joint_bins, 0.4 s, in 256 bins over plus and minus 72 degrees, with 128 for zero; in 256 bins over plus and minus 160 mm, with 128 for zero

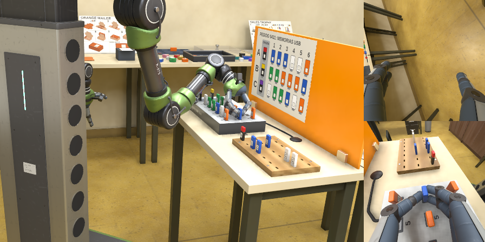R joints 15 14 105 120 101 -2, 400 -482 830, -67 -40 -63, -55 83 6, 3, tips 0 -9 144, 12 10 146, -12 11 146. L joints 0 -8 119 0 -104 0, 510 221 700, 72 0 -69, -69 0 -72, 126, tips 0 75 145, 12 -74 147, -12 -74 147. Torso joints 457. Base. Camera -1029 -807 1263, 89 34 -31, 38 -93 5

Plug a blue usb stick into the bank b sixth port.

128 128 128 128 128 128 9 128 108 138 128 145 136 128 144 135 128 128 128 128 128 128 255 128 128 128 128 128 128 128 128 128 128 128 128 128
